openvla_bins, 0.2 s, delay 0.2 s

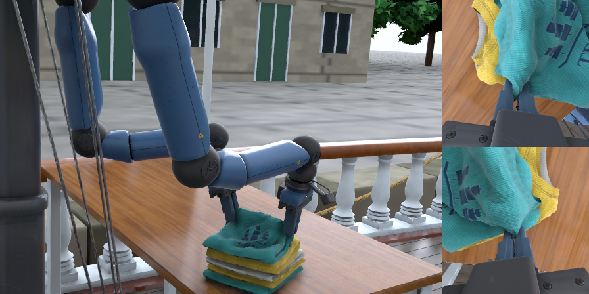R 178 209 1389, -10 90 42, 55 -30 78, 7. L 31 186 1467, 22 95 24, -50 31 -81, 10. Base. Camera 612, 6 -98 -20

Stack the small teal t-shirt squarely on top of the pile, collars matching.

129 127 130 137 130 122 20 131 126 132 138 125 123 16 128 128 128
